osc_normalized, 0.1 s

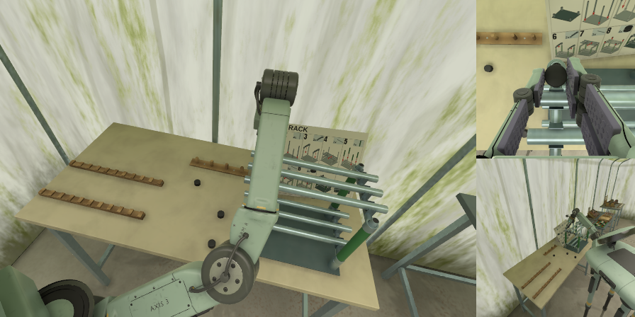R 836 -4 346, 40 22 -89, 50 -86 1, 25. Base. Camera 348 -272 781, 57 43 -70, 67 -74 9

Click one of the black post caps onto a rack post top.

[0.018, 0.010, -0.021, 0.000, 0.000, 0.000, 1.00, 0.000, 0.000, 0.000]
